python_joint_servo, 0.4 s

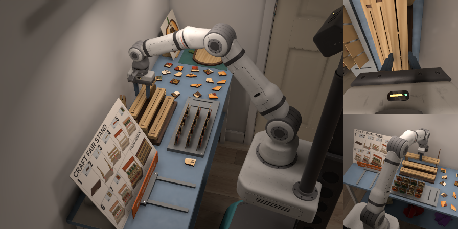R joints 4 39 79 -1 62 -101, 684 -46 932, 0 -1 -100, 99 13 0, 41. Torso joints 440. Camera 1 1181 2010, 31 -69 -65, -92 -40 -1
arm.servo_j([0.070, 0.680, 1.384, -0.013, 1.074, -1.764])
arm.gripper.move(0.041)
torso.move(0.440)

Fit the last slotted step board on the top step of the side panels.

arm.servo_j([0.068, 0.686, 1.374, -0.013, 1.077, -1.763])
arm.gripper.move(0.031)
